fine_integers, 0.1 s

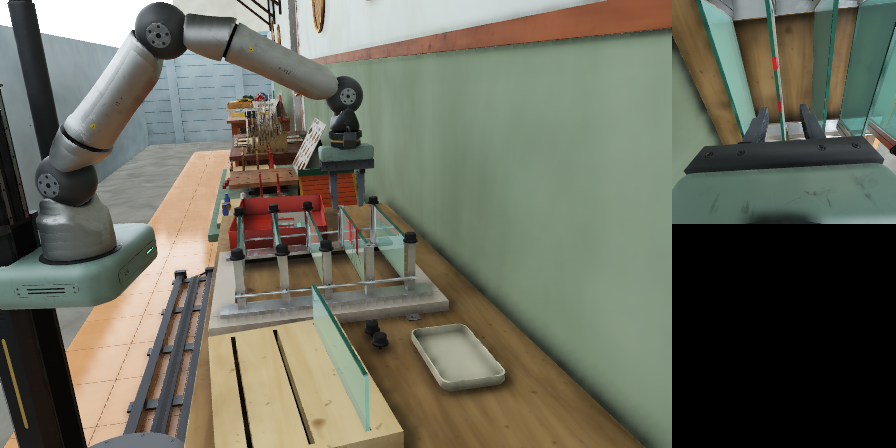R 628 26 977, 0 0 -100, -98 -18 0, 44. Base. Camera 623 -1026 1253, -2 95 -30, 100 1 -4
62775,2581,97660,24096,-20110,-14,4440,0,0,0

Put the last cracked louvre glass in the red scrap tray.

63759,1433,94360,24095,-20114,18,4440,8,5,-2
